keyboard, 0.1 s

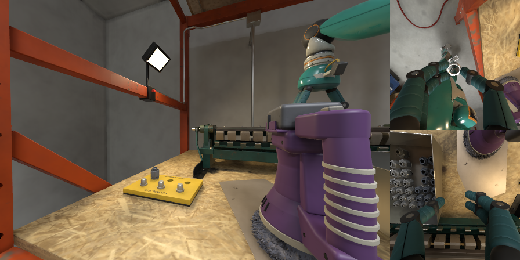R 335 -16 362, 0 100 0, -98 0 21, 38, tips 0 -28 145, 12 27 146, -12 27 147. L -283 -50 79, 10 99 -3, 61 -3 79, 19, tips 0 18 145, 12 -19 147, -12 -16 147. Base. Camera 1105, 0 1 100, 100 0 0

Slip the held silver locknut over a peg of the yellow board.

L> x15 B -2 -15 -0.4
